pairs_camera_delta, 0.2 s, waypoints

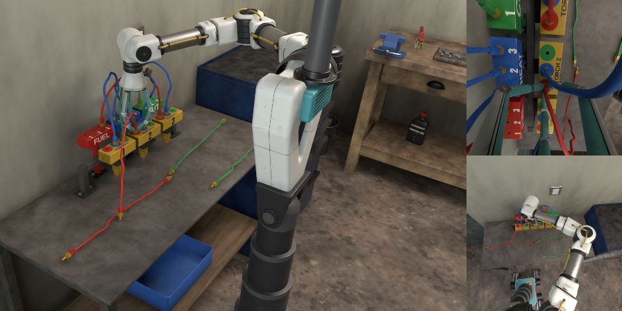R -331 -96 1538, -9 85 53, 55 48 -68, 6, tips 0 -6 197, 8 6 198, -10 7 198. Base. Camera 929, 8 -84 -53

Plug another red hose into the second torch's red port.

position x=+1 y=+2 z=+1 rotation rx=+0.4 ry=-0.1 rz=-0.4 grip=+46 thumb thumb_x=+0 thumb_y=+30 thumb_z=-15 index index_x=-40 index_y=-24 index_z=-24 middle middle_x=+42 middle_y=-25 middle_z=-25 | base forward=+0 left=+0 turn_left=+0.0
